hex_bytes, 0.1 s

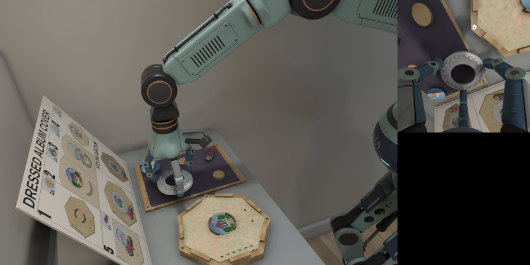R -107 486 599, 0 100 1, -66 0 -76, 84, tips 0 -51 147, 43 24 146, -43 24 147. Base. Camera 539, -5 51 86, 100 9 0

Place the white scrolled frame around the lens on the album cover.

92782E7E5800800800838800800800800800800800800800800800800
